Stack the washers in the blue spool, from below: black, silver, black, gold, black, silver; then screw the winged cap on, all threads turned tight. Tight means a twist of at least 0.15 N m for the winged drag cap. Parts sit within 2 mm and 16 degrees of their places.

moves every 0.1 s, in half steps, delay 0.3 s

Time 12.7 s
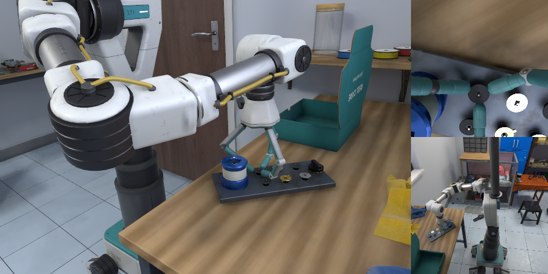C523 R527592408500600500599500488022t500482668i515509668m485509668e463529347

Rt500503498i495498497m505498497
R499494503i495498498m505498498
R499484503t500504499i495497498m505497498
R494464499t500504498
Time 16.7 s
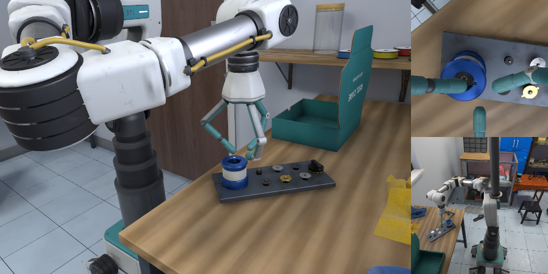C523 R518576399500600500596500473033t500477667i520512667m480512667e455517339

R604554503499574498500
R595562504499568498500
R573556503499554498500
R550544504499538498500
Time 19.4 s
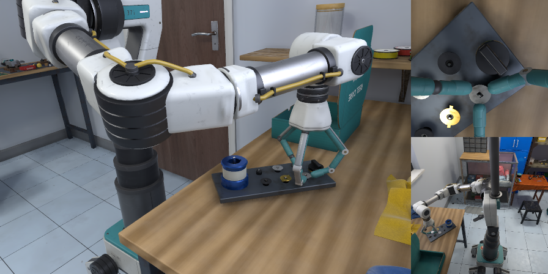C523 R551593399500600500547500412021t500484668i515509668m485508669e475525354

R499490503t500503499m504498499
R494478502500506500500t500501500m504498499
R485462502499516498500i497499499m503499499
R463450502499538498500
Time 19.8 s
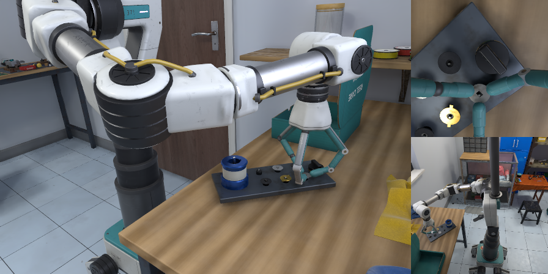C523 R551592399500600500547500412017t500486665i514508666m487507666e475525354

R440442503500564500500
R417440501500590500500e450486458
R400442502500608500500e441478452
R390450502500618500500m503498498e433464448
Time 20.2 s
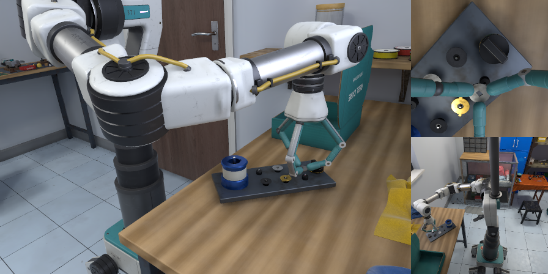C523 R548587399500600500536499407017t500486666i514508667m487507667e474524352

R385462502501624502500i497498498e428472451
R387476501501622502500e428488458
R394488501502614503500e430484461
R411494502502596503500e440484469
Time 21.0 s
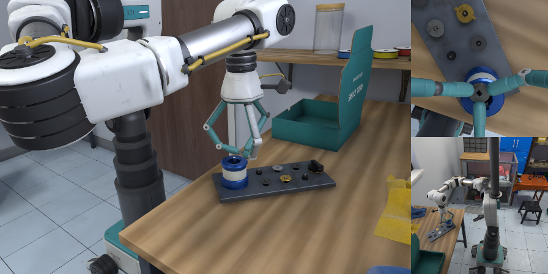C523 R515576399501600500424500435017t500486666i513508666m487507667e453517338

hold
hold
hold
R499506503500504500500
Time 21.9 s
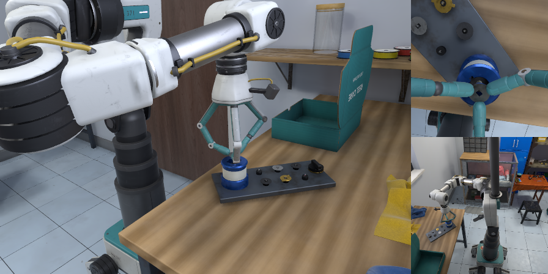C523 R511577399500600500414500449017t500486666i514508667m487507667e450517337

hold
R499502503
hold
hold
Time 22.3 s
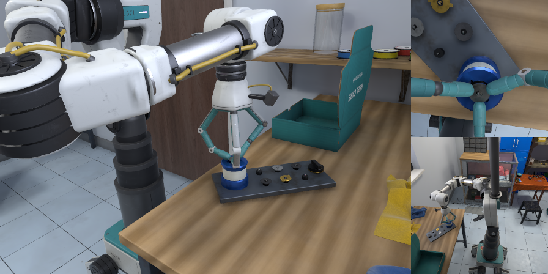C523 R511580399500600500413500450017t500486666i514508667m487507667e449518337

hold
R499496503t500501500
R501494502500498500500t500498500i500500499m500500499
R507488500500490500500t500494501i504502500m496503500
R516482499498476501500t500491502i506504501m493504501
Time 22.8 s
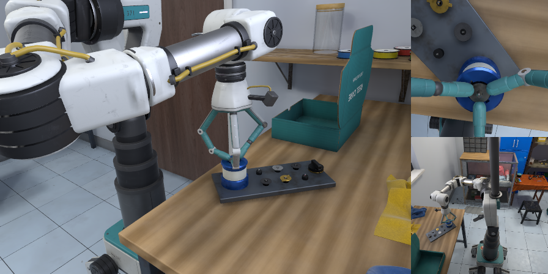C523 R511580399501600500413501450017t500486666i514508667m487507667e449519337

R528476496498452501500t500493501i506504501m493504501
R540476496498430501500
R550482492500412500500
R556494491500404500500
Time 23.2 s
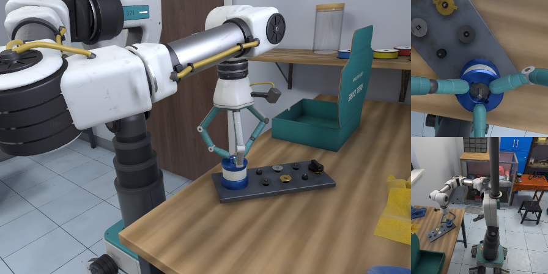C523 R513578399500600500417500444029t500478667i518510667m482510667e450518337

R557516490500402500500
R554536492500408500500
R543554494500426500500
R531560497499446498500
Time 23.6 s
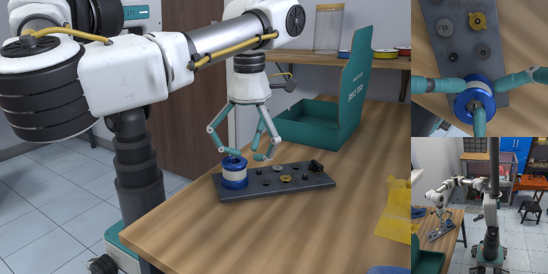C523 R521576397500600500454500411035t500476667i521512667m479512667e455515338

R516556499499468498500
R507544500
R501526502
R499512503
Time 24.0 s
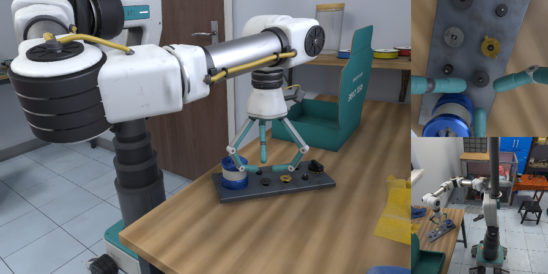C523 R528585396499600500493500400035t500476667i521512667m479512667e459516341

hold
hold
hold
R499504503
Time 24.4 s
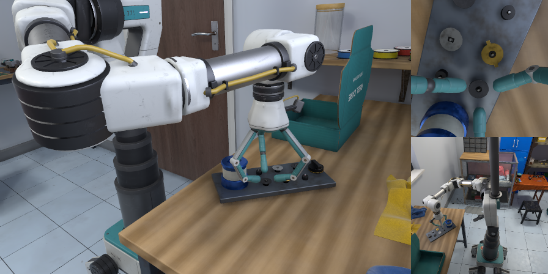C523 R528590395500600500497500400035t500476667i521512667m479512667e459519341

R499512503
R499516503
R499514503
hold
hold
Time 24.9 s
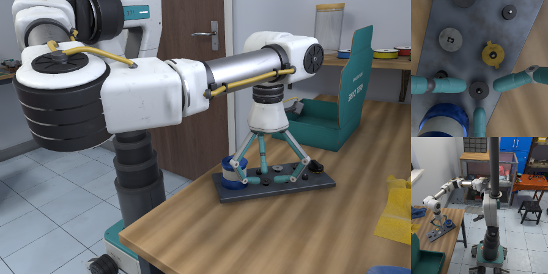C523 R528591395500600500497500400035t500476667i521512667m479512667e459519341

R499500503
hold
hold
Rt500505500i496497500m504498500
hold
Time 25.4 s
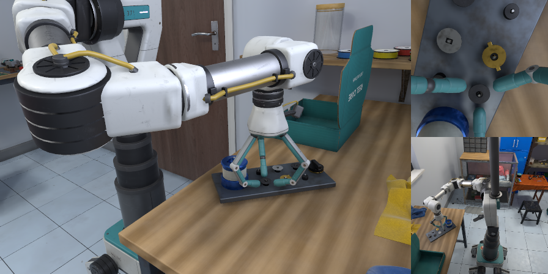C523 R528593396500600500497500400035t500476667i521512667m479512667e458520341

Rt500505500i496498500m504498500
Rt500505500i496498500m504497500
Rt500505500i496498500m504497500
Rt500505500i496498500m504497500
Rt500501499i498499499m502499499
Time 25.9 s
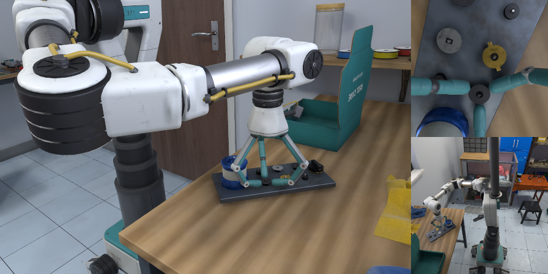C523 R528593396500600500497500400025t500482667i517509667m483510667e459520341

Rt500503497i496497497m505498497
R499496503
R499486503t500502499m503498498
R499472503
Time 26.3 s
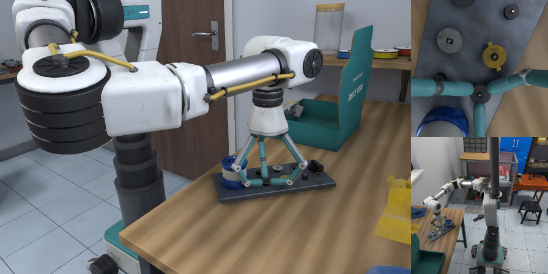C523 R528592396500600500497500400019t500485668i514509668m485508668e459520341

R501452502
R495440503
R486432504
R468436509
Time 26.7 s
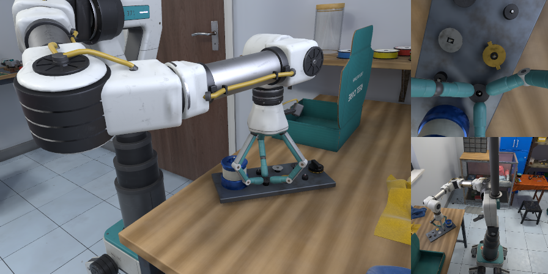C523 R528591396500600500497500400017t500486666i513507666m487508666e459520341

R451444512
R438458514
R430476516503500501500
R435488513
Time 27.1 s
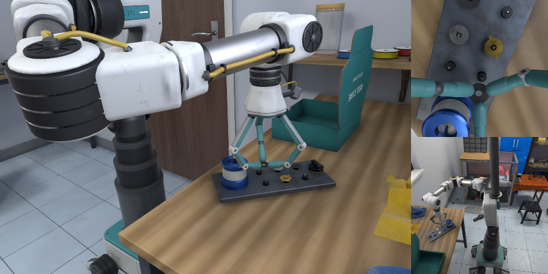C523 R526581396500600500497500400017t500486666i513507666m487508666e458515340

R446496513
R465498508
R481498507
hold
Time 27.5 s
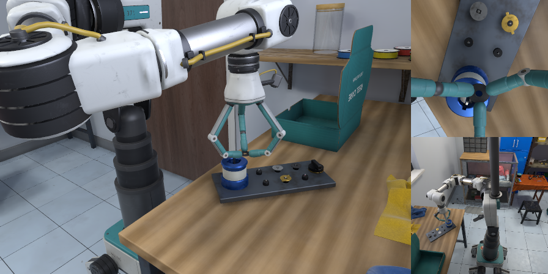C523 R516576398501600500497500400017t500486666i513507666m487508666e452513337

hold
hold
hold
R501506502498500501500
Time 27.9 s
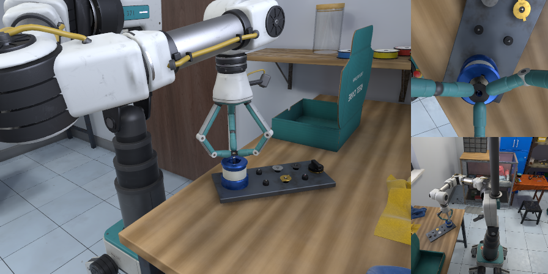C523 R511576399500600501497501400017t500486666i513507666m487508666e450514336

R501512502
R501516502
R499516503
R499514503
R499510503
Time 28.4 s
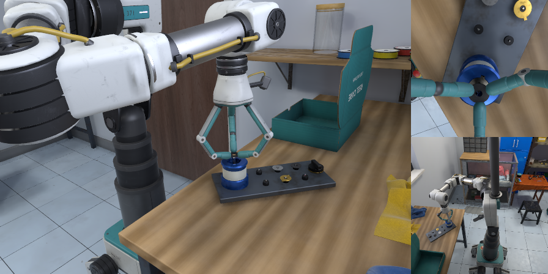C523 R511577399500600500497500400017t500486666i513507666m487508666e450514336

hold
hold
hold
Ri497499499
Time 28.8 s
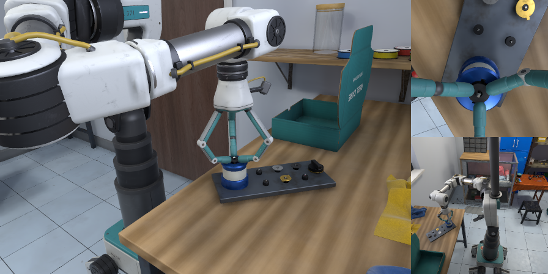C523 R511580399500600500497500400017t500486666i513507666m487508666e450515336

R501496502t500499500i499500499m500500499
R507490503t500494501i504502500m496502500
R515482502497502499500t500491502i507504501m493504501
R534478502497506499500t500492501
R552476500499508498500
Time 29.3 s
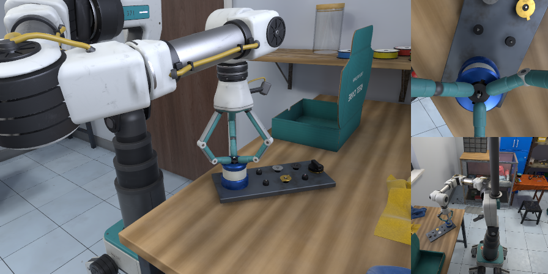C523 R512580399500600500497500400018t500486666i513508666m487508666e450515336

R567484500500510500500t500499500
R574496498500512500500
R578518500500512500500
R580536499499514498500
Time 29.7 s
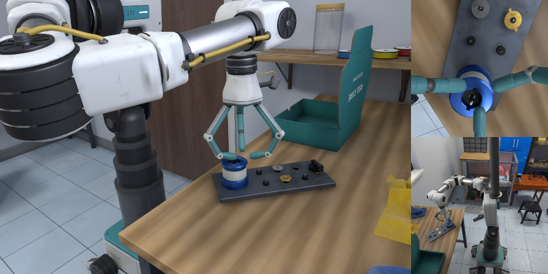C523 R518576399500600499494499400034t500476667i520511667m480512667e454514338

R575554499499512498500
R568560499499512498500
R552556500499508498500
R536542501499506498500
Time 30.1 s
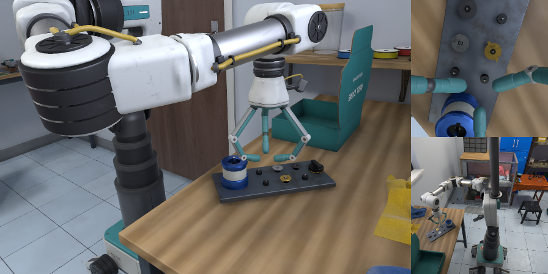C523 R531580398499600500487500401034t500477667i520511667m480512667e462515342

R520526502
hold
hold
hold
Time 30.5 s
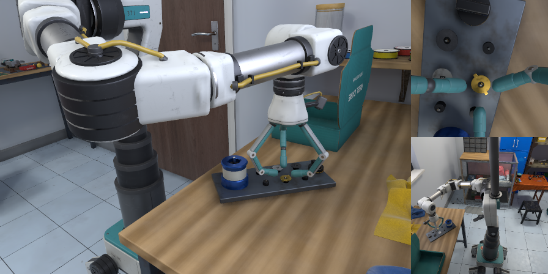C523 R539589397500600499482499402034t500477667i520511667m480512667e467519346

hold
R498504501
R498512501500502500500
R497514499
R500512500
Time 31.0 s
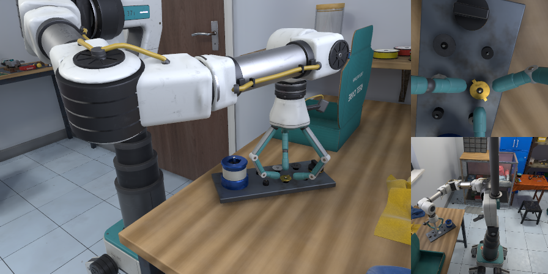C523 R540590397500600499482499402034t500477667i520511667m480512667e468519346

R500508500
hold
R499500503
hold
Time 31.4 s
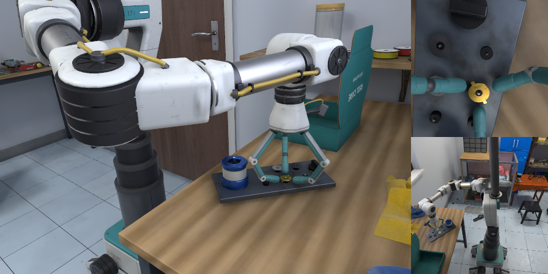C523 R540592397500600500481500402034t500477667i520511667m480512667e467520346

hold
Rt500505500i496498500m504497500
hold
Rt500505500i496498500m504498500
Rt500505500i496498500m504498500
Rt500505500i496498500m504498500
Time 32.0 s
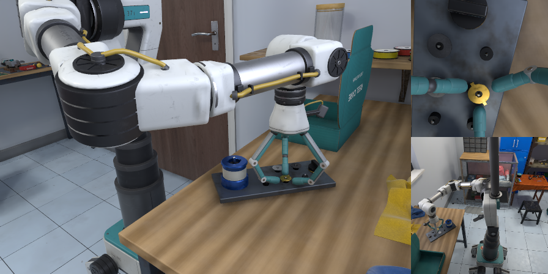C523 R540593397500600500481500402028t500480667i518510667m482510667e467521346

Rt500500499i499499500m501500500
Rt500502498i497498498m503498498
Rt500503498i495497497m505497497
R499496503
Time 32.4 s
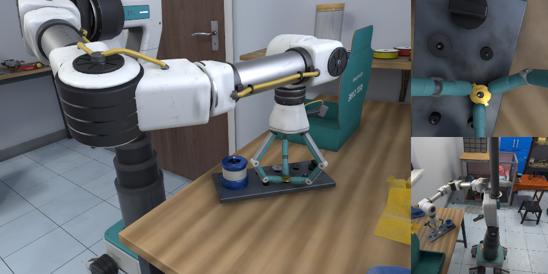C523 R540592397500600500481500402021t500484668i515509668m485508668e467521346

R499490503
R499478503t500502499
R497462502500502500500
R488448503502510499500
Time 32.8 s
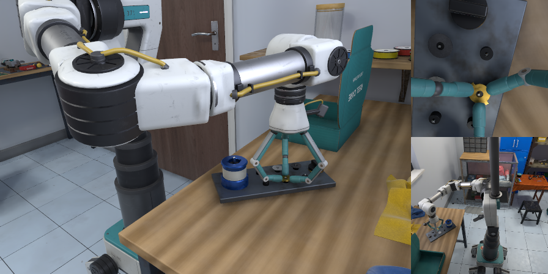C523 R540592397500600500481500402017t500486666i514508667m486507666e467521346

R470442505500520500500
R449440506500534500500
R431442506500548500500
R419450507500556500500
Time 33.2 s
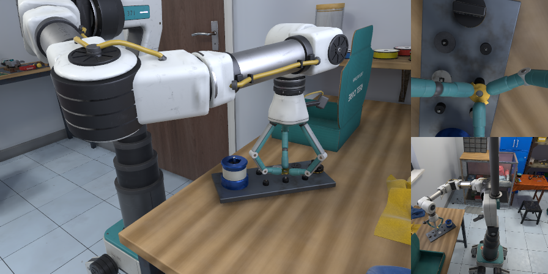C523 R539586397500600500478500402017t500486666i514507667m487507667e467519346

R414462507501562502500
R414476507501562502500
R417486508501560502500
R426494507501550502500
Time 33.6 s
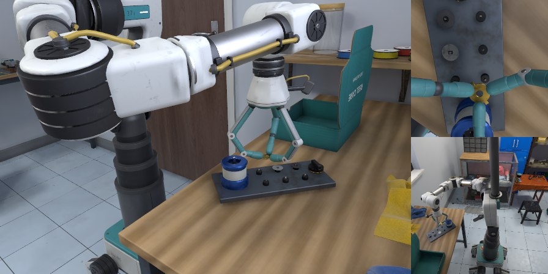C523 R528578398501600500453500412017t500486666i514507667m487507667e461516342

R444498505501538502500
R465498505501524502500
hold
hold
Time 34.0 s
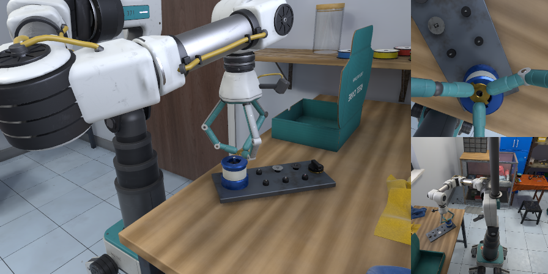C523 R514576399501600500427501431017t500486666i514507667m487507667e452517338

R499498503498502501500
hold
hold
R499506503498508501500
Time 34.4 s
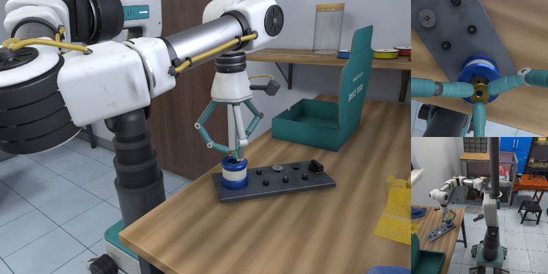C523 R511576399501600501422501437017t500486666i514507667m487507667e450517337

R501512502498516501500
R499518503500516500500
R499518503500512500500
R499514503
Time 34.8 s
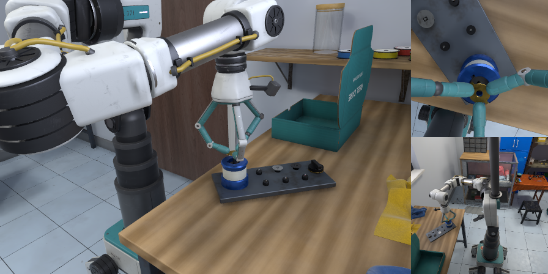C523 R511576399500600500421500439017t500486666i514507667m487507667e450517337

R499510503
R501506502
hold
hold
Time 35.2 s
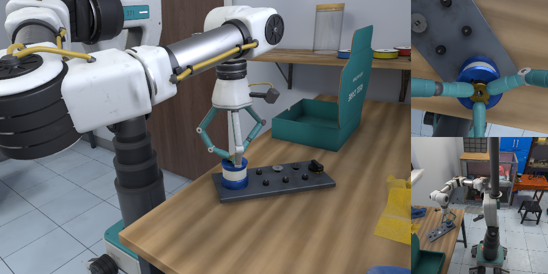C523 R511579399500600500417500445017t500486666i514507667m487507667e450519337

R499498503
hold
hold
hold
R498498504
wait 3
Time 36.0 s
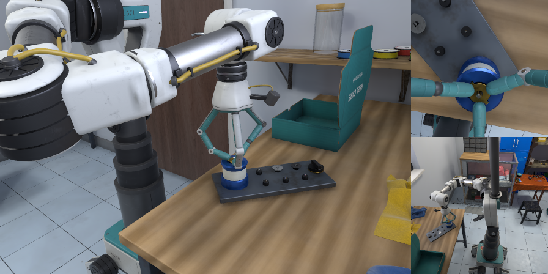C523 R511580399500600500417500445017t500486666i514507667m487507667e449519337

R499496503t500501500i497498499m502499499
Ri499499500m501500500
R499494503t500499500i501500500m499500500
R499494503t500498500i501501500m499501500
Rt500497500i502501500m498501500
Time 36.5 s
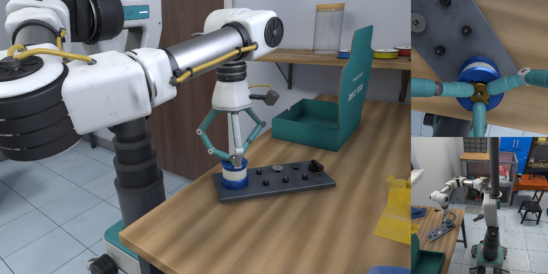C523 R511580399500600500417500445017t500486666i514507667m487507667e449519337

Rt500495500i504503500m496503500
Rt500493501i505503500m494503500
hold
Rt500497501
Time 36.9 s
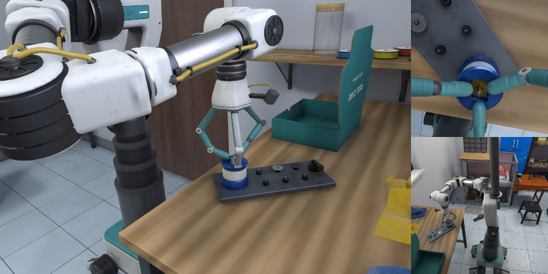C523 R511579399500600500417500445020t500484666i515508667m485508667e449519337

Rm499501501
R505494504500502500500
R516488506500504500500i500501500e510488501
R535480513499508498500e530486509
R558478520499512498500
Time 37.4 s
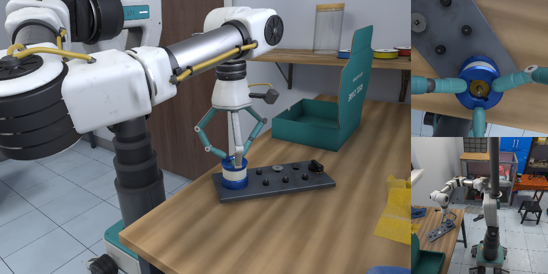C523 R511579399500600500417500445033t500477667i520511667m480511667e450519337

R578482529500516500500
R597490533500518500500
R604506536500520500500
R606528537499522498500
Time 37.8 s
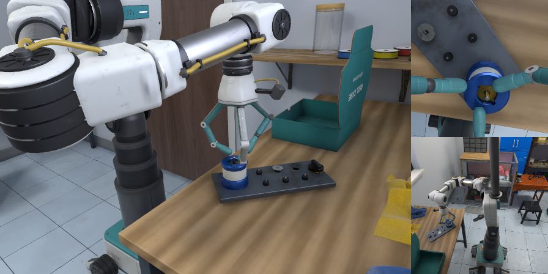C523 R516577400500600500415500448034t500477667i520512667m479512668e454517339

R605546535499522498500
R600558534499520498500
R584558527499516498500
R562550522499512498500
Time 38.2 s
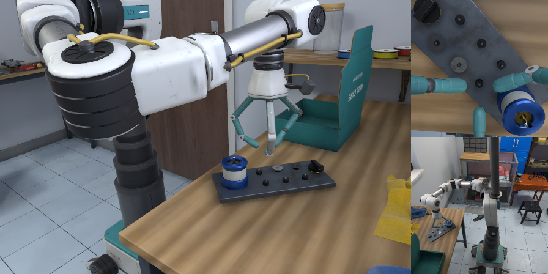C523 R532577406500600500409500458034t500477667i520512667m479512668e468518346

R537534514
R517518508501504497500
hold
hold
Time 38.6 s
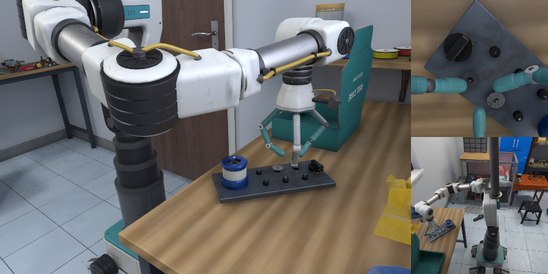C523 R547587410499600500405499467034t500477667i520512667m479512668e478521355

hold
R499506503
R498512504
R497516502
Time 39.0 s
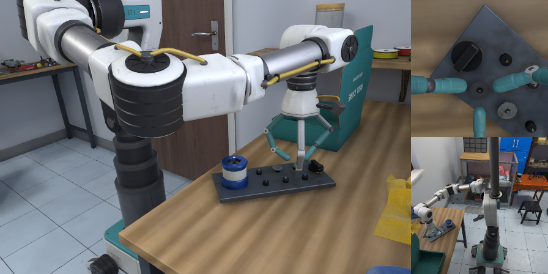C523 R549590411500600500405500469034t500477667i520512667m479512668e479523356

R498514501
hold
R499504503
hold
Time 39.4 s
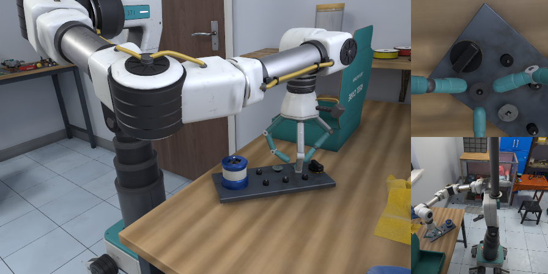C523 R549591411500600500405500469034t500477667i520512667m479512668e479524356

hold
hold
Rt500502500i498498500m503499500
Rt500505500i496497500m505498500
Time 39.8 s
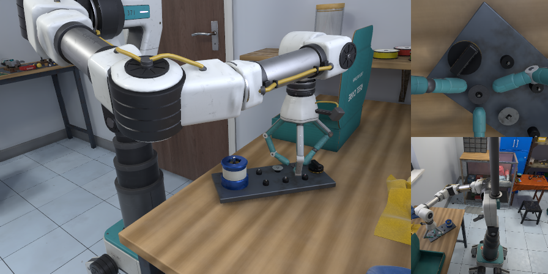C523 R549593411500600500405500469034t500477667i520512667m479512668e479524357

hold
Rt500505500i496498500m504497499
Rt500505500i496498500m504497500
Ri496498500m504497500
Rt500501499i498499499m502499499
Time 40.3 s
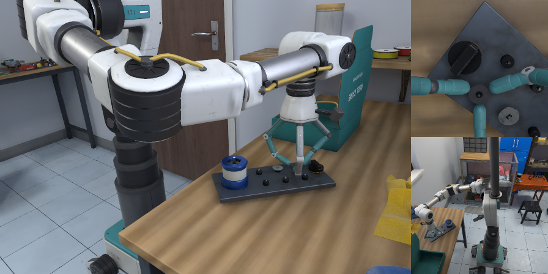C523 R549593411501600500405500469025t500482667i516509667m484510668e479524357

Rt500503498i496497497m505498497
R499498503t500504497i495497496m506497496
R499492503t500502498i496498498m504498497
R498486501m502498499
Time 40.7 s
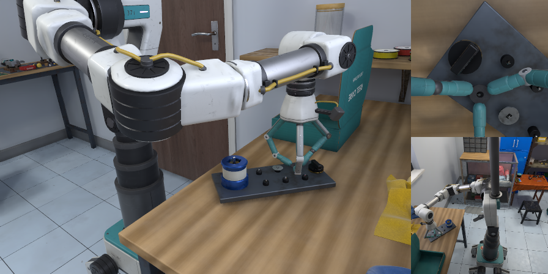C523 R549593411501600500405501469020t500485667i514509668m486508668e479524357

R490470499t500501500
R478454495
R454444487
R430440480
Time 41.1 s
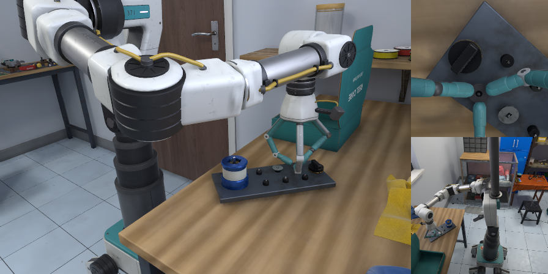C523 R549592411500600500405500469017t500486665i513507666m487507666e479524356

R410442474499500503500
R399444472
R395456470
R392468469
